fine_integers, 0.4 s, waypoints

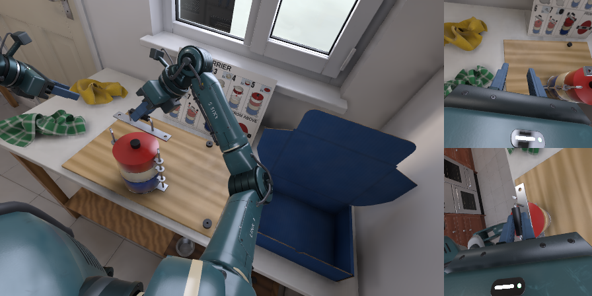R 466 9 1012, -15 65 -75, 88 -26 -40, 15. L 532 251 983, 62 -33 -71, -47 -88 0, 40. Base. Camera 74 -215 1387, 67 -1 -74, 15 -98 14
46594,942,101242,-20463,-13289,-3098,1501,53183,25128,98273,26658,-6644,10936,4004,0,0,0

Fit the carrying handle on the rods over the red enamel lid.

45151,1968,100567,-20108,-13800,-2872,0,53160,25133,98247,26657,-6642,10933,4004,-1,1,0
